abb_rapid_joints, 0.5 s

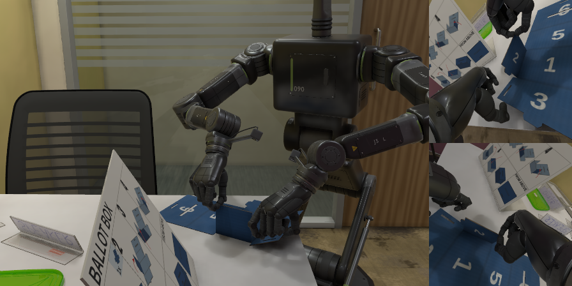R joints 66 21 -68 85 34 -68 60, 596 -29 64, -1 15 -99, 100 6 0, 0, tips 18 38 105, 20 52 105, 6 45 63, -10 43 56, -22 42 51. L joints 81 37 -97 85 63 -36 21, 590 122 31, 6 0 -100, -79 61 -5, 29, tips 15 -16 107, 16 -76 108, 6 -44 74, -10 -40 66, -22 -39 60. Torso joints 222. Base. Camera 1323 461 483, -79 -54 -27, -56 83 0
T_ROB_R: MoveAbsJ [65.5,21.1,-68.4,85.2,33.9,-68.4,60.4], vmax, fine, tool0;
T_ROB_R: g_MoveTo 0.0;
T_ROB_R: Set_thumb [17.7,37.9,104.6];
T_ROB_R: Set_index [19.5,51.7,105.2];
T_ROB_R: Set_middle [6.4,44.9,62.8];
T_ROB_R: Set_ring [-10.2,42.8,56.2];
T_ROB_R: Set_little [-21.9,41.8,51.0];
T_ROB_L: MoveAbsJ [81.0,37.2,-96.6,84.8,62.9,-35.5,21.2], vmax, fine, tool0;
T_ROB_L: g_MoveTo 28.6;
T_ROB_L: Set_thumb [15.0,-16.3,107.1];
T_ROB_L: Set_index [16.2,-76.3,107.7];
T_ROB_L: Set_middle [6.1,-43.6,74.2];
T_ROB_L: Set_ring [-9.9,-40.1,66.0];
T_ROB_L: Set_little [-21.6,-39.3,59.6];
Set_torso [221.9];
Set_base [0.0,0.0,0.0];

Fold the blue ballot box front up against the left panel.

T_ROB_R: MoveAbsJ [65.3,20.7,-68.8,84.7,33.8,-68.2,60.4], vmax, fine, tool0;
T_ROB_R: Set_thumb [19.7,50.9,98.7];
T_ROB_R: Set_index [22.5,37.7,95.2];
T_ROB_R: Set_middle [6.4,44.2,63.4];
T_ROB_R: Set_ring [-10.5,42.4,55.8];
T_ROB_R: Set_little [-21.3,41.0,51.6];
T_ROB_L: MoveAbsJ [78.8,40.3,-92.6,90.7,52.7,-31.4,28.9], vmax, fine, tool0;
T_ROB_L: g_MoveTo 26.0;
T_ROB_L: Set_thumb [20.0,-19.3,105.5];
T_ROB_L: Set_middle [6.1,-43.6,74.3];
T_ROB_L: Set_ring [-9.9,-40.2,66.1];
T_ROB_L: Set_little [-21.3,-39.5,59.8];
Set_base [0.0,-0.1,0.0];
